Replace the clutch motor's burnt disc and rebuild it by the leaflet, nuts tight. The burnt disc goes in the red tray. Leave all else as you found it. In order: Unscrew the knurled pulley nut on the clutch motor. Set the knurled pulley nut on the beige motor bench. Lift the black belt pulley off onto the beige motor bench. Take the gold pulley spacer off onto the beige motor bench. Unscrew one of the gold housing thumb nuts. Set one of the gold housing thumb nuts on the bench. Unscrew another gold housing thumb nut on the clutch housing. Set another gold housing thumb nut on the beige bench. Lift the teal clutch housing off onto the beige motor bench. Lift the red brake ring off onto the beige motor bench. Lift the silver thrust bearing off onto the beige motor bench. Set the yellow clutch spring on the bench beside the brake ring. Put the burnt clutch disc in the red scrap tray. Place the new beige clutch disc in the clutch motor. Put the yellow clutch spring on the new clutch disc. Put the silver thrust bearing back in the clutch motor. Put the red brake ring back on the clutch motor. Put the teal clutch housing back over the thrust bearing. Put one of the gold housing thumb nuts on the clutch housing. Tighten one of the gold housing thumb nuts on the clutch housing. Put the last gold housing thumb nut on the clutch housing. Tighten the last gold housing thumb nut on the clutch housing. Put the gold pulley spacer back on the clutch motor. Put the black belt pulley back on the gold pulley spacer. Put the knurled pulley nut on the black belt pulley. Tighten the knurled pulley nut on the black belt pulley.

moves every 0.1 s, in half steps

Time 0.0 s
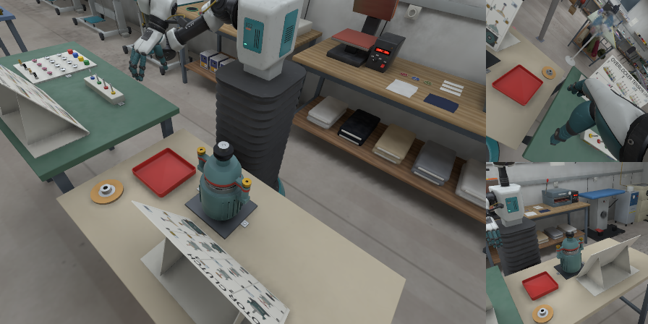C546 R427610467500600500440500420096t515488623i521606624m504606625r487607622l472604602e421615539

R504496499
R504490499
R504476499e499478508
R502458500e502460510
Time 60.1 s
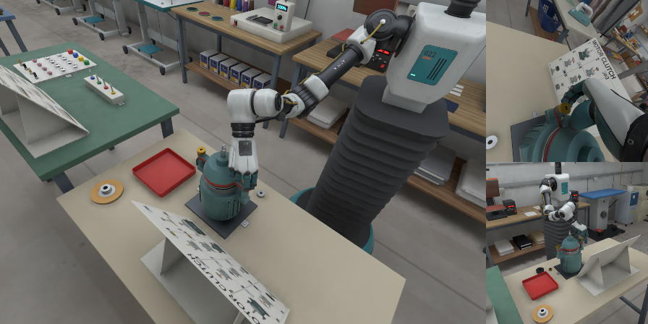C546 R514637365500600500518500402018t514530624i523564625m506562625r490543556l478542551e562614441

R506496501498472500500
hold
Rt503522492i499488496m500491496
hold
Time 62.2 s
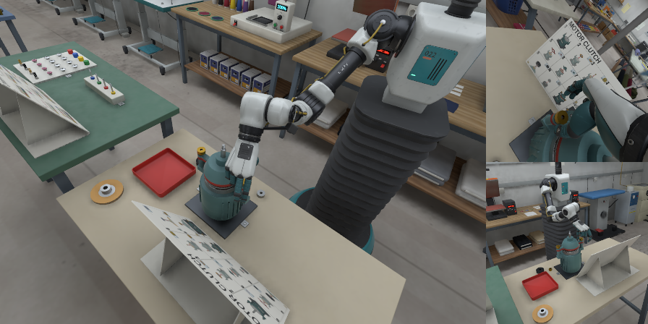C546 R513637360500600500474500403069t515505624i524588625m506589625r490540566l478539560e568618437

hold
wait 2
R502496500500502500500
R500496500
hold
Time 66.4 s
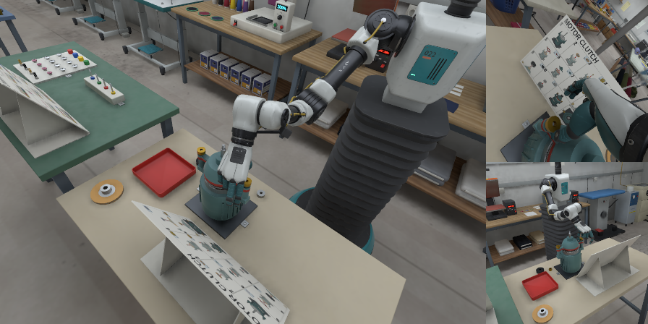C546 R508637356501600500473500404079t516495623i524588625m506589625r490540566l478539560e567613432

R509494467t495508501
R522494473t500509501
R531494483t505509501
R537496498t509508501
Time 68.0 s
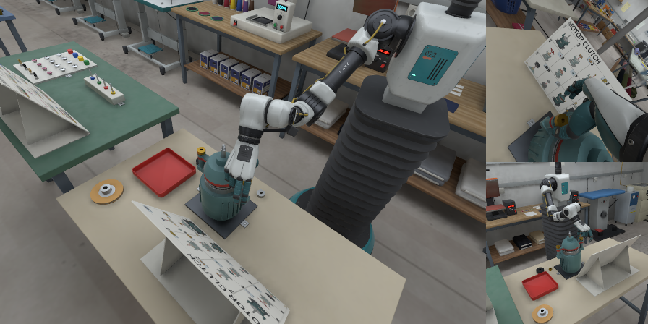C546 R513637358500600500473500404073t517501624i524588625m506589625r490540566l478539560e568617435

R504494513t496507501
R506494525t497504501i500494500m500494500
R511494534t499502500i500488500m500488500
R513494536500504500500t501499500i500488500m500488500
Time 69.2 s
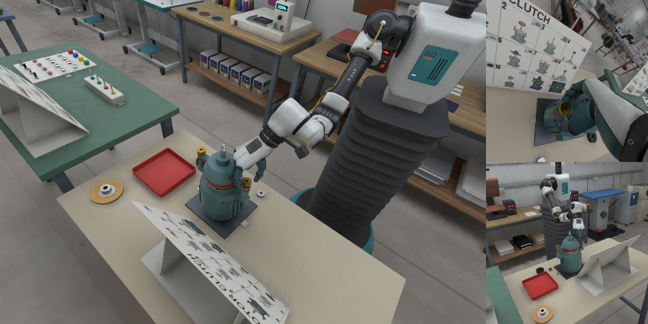C546 R514636365500600500406500465035t515519624i524569625m506569625r490540565l479539559e583623429

Rt500506499i500498499m500498499
Rt500512498i499496499m500496499r500500498l500501498
R502496500500500500500t500501500i500502500m500502500r500500501l500500501
Rt500508501i500492501m500497501l500500501
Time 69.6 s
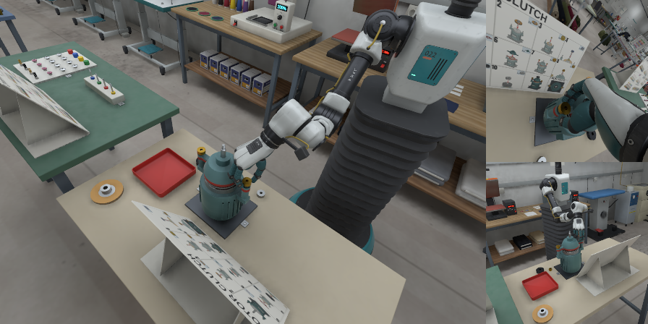C546 R514636365500600500406500466026t515527623i523567624m506567624r490540564l479540558e584623428

Rt500496501m500497501
Ri500496500
Rm500495500
Rt500505499i499496499m500499499
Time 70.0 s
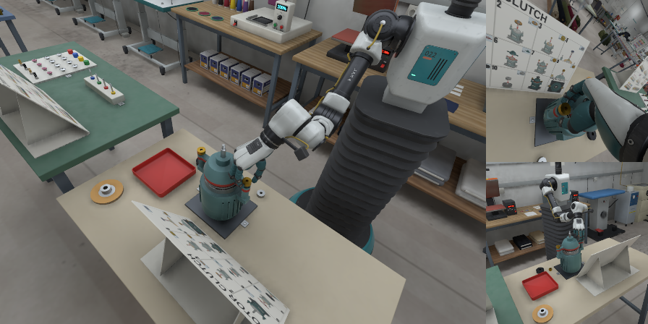C546 R514636365500600500406500466026t515523624i524564625m506564626r490540566l479539560e584623428

Rt501514497i499492498m500496498r500500498l500500498
Rt501521495i499489497m500493497r500500497l501500497
Rt501520495i498488497m500492497
Rr500500497l501501497
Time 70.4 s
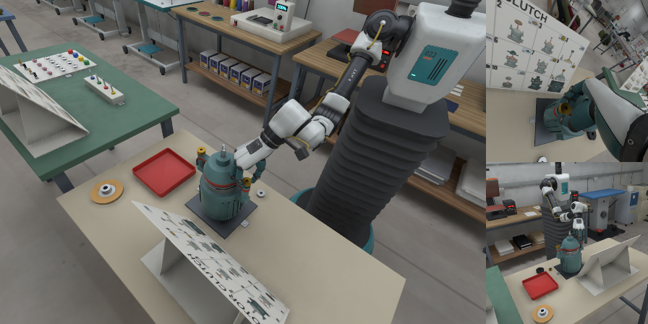C546 R514636365500600500406500466020t516529624i524563626m507563625r490540563l479539557e584623428

Rm499492497r500500497
Ri498488496l500500498
Rr500500497l500500498
hold
R504496503500492500500r500501497l500501498
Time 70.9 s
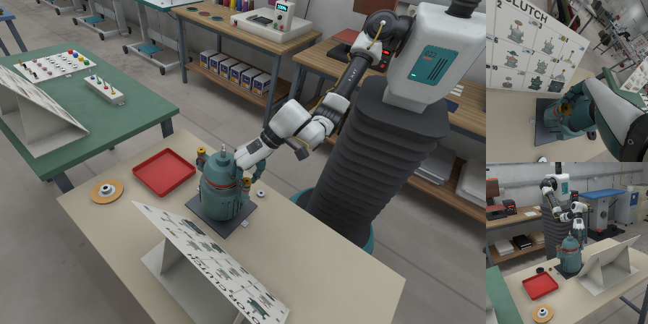C546 R514636365500600500406500466020t515528624i524563626m506563625r490540559l479540553e584623428

R504496503500460500500
R504496503500420500500
R504496503500394500500r499501498l500501498
R504496503500384500500
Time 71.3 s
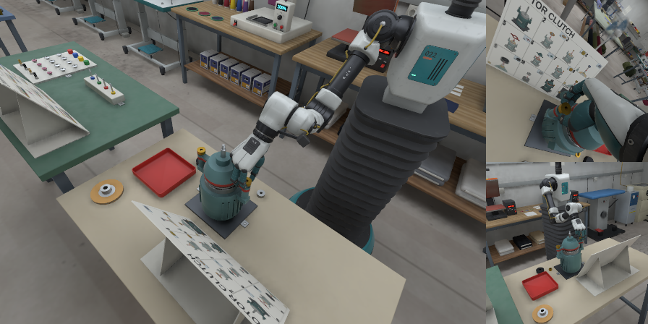C546 R514636365500600500433500425020t515529624i524563626m506563625r490541557l478541551e578624436

R504496503500386500500
R504498501500386500500r500502499
R504498501500386500500
R504496503498390500500
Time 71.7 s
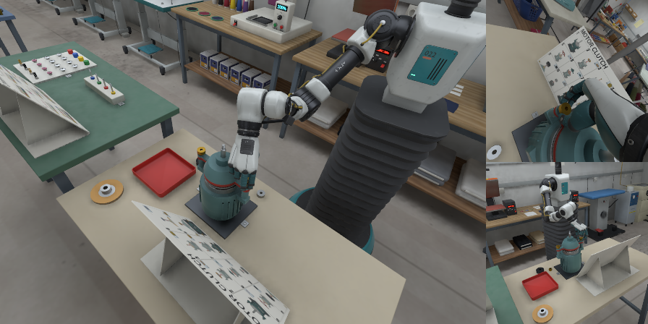C546 R514636365499600501499501400019t515529624i523563626m506563625r490543556l478542551e565617442

R502496502498424498500
R502496502498464498500
hold
hold
hold
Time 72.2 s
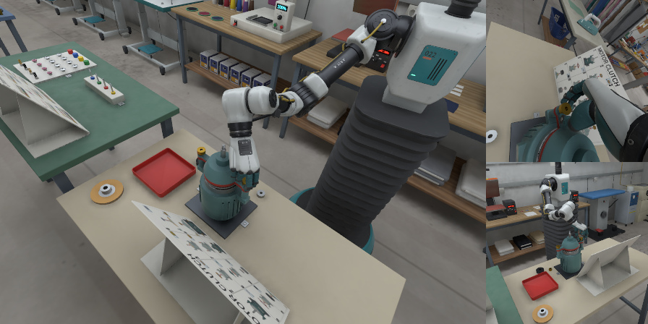C546 R514636365500600500524500403019t515529624i524562626m506563625r490543556l478542551e561612440

R504492501
R504490501
R502488500
hold
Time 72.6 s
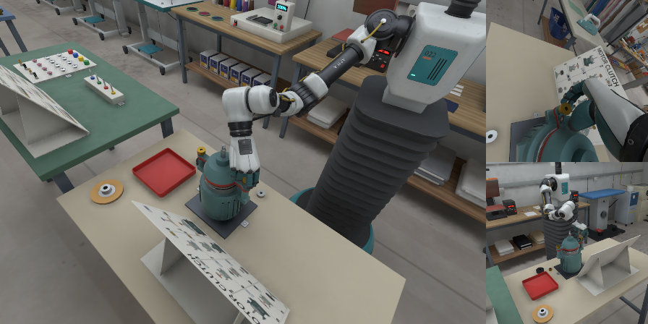C546 R514635365500600500524500403019t515529624i524562626m506563625r490543556l478542551e560611440

hold
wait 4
R504494501
hold
hold
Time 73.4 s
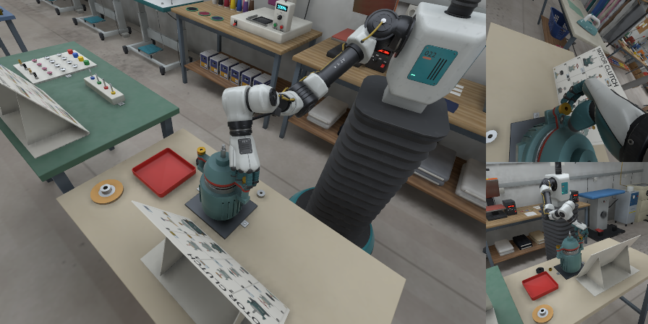C546 R514635365500600500524500403019t515529624i523562625m506563625r490543556l478542551e560611440

hold
R504476503
R505460505
R517460511
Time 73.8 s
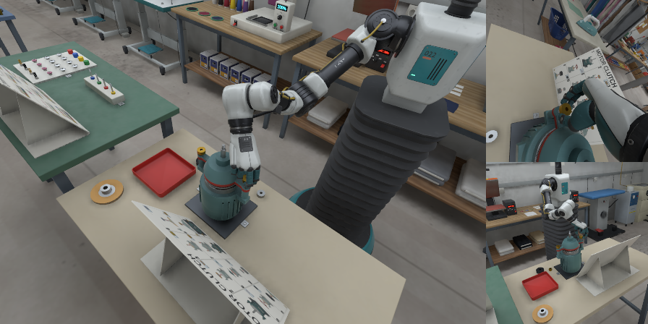C546 R514633365500600500524500403019t515529624i523561625m506563625r490543556l478542551e560610440

R529486519
R548524532500494500500
R562554542500490500500
R577578548500484500500
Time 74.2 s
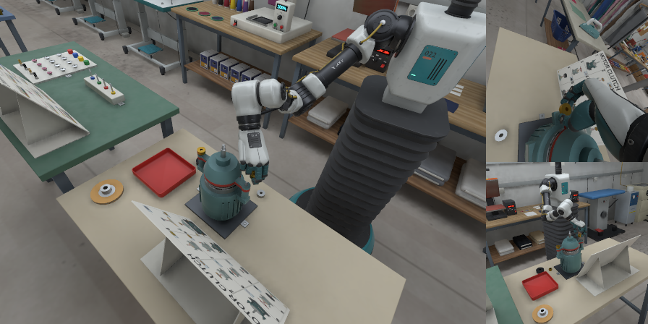C546 R522635370500600500526500404019t515529624i523561625m506563625r490543556l478542551e561616448

R583588549500482500500
R588594546500480500500
R588598544500480500500
R585602540500480498500
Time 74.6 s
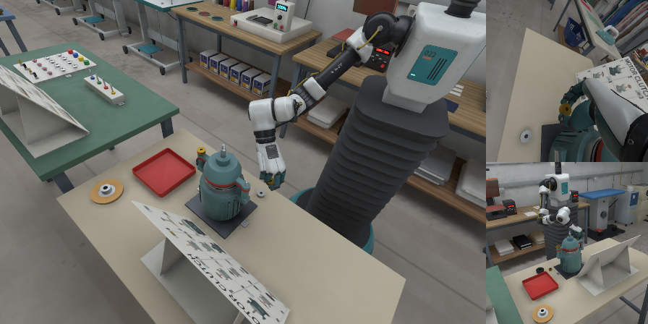C546 R537652379499600500538500407019t515529624i523561625m506563625r490543556l478542551e569626462

R575608536500480498500
R562614528500480498500
R547618522500480500500
R530606513500486500500
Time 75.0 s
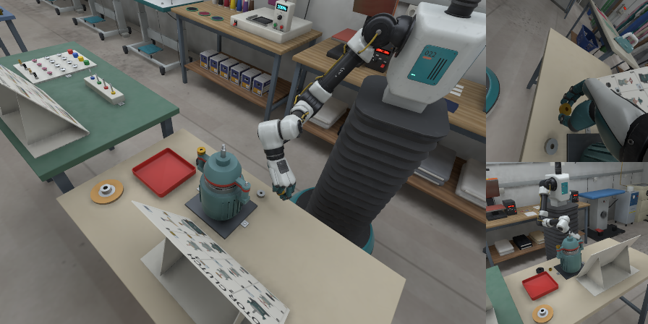C546 R549674385500600500549500413019t515529624i523561625m506563625r490543556l478542551e580634468

R515586506500492500500
R506558501
R502538500
R502516500500500502500
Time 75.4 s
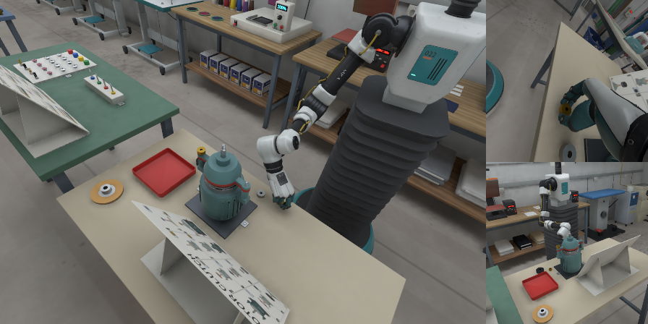C546 R551687385501600500552499415019t515529624i523561625m506563625r490543556l478542551e585636466

hold
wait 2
Rt502514496i499492497m500495498
R502496500t501505499i500497499m500498499
Rt500499500i500501500m500501500
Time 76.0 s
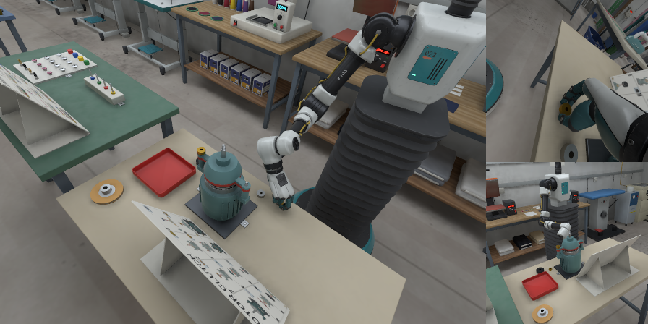C546 R551688385500600500553500415019t515528624i524562625m506564625r490543556l478542551e585636466

R502494500t500497500i500503500m500503500
R502486500t500495500i499505500m500505500
R500474500t500495500i499508500m500506500r500498504l500499504
R498446502500504500500t500497500i500506500m500504500l500499503
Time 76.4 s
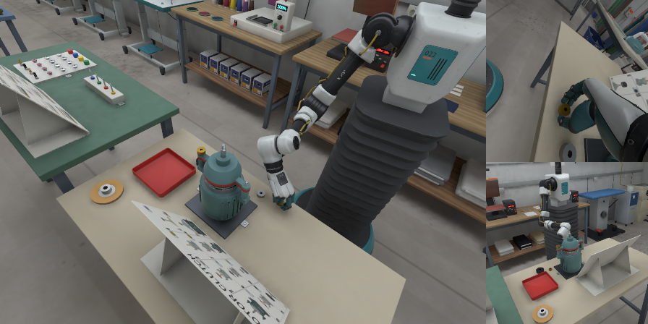C546 R551686385500600500552500415029t515524624i523567625m506569625r490543556l478541551e584636467

R491420503500512500500i500504500r500498507l501498506
R480400509500530500500r500500504l500500503
R469394515500546500500i500501500m501501500r500500502l500500503
R461394518500558500500r500500502l500500502
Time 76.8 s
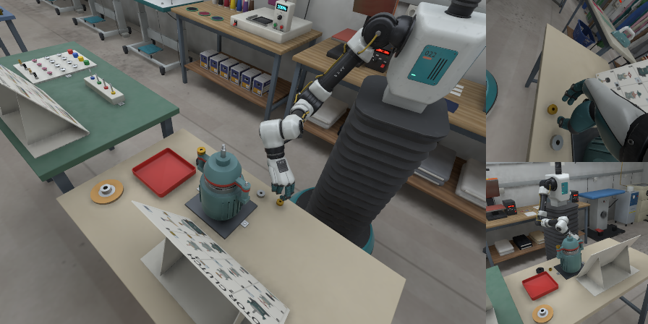C546 R548673386500600500542500409034t515522624i523571625m506571625r490541562l478540556e579633474

R457402518500562500500r500500502
R453408517500564500500r500500502
R449414516500562500500r500500502l500500501
R447414516500562500500
